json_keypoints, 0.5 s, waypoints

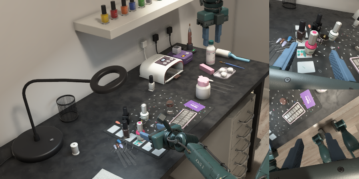R 470 -16 334, 0 0 -100, -36 -93 0, 45. L 528 306 83, 91 -26 -33, -27 -96 1, 66. Camera -98 1028 824, 60 -62 -50, -75 -65 -8
{"right": {"points": [470.6, -16.3, 454.3, 481.9, 14.5, 334.4, 458.6, -46.2, 334.2]}, "left": {"points": [419.0, 337.2, 123.4, 515.9, 264.5, 83.7, 539.5, 347.3, 83.2]}}

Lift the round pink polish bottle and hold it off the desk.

{"right": {"points": [470.5, -16.4, 453.4, 481.8, 14.4, 333.5, 458.5, -46.3, 333.3]}, "left": {"points": [461.0, 329.6, 79.5, 558.9, 260.3, 39.9, 580.5, 336.3, 39.3]}}
